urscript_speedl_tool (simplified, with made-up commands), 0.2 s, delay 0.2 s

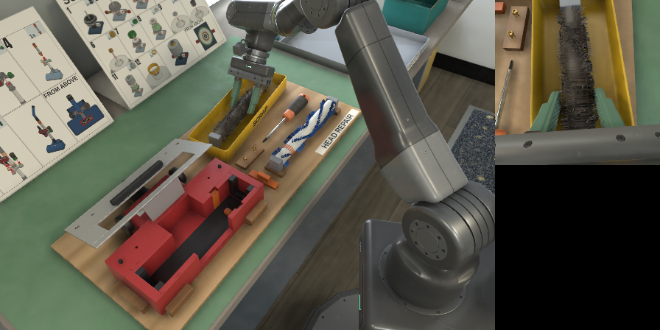R -37 695 848, -28 82 -50, -88 0 48, 44. Base. Camera 1600, -3 74 67, 100 3 0

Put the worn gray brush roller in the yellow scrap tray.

speedl(in_tool([0.000, 0.000, 0.000, 0.00, 0.00, 0.00]), a=5)
rq_move(118)
set_base([0.000, 0.000, 0.00])
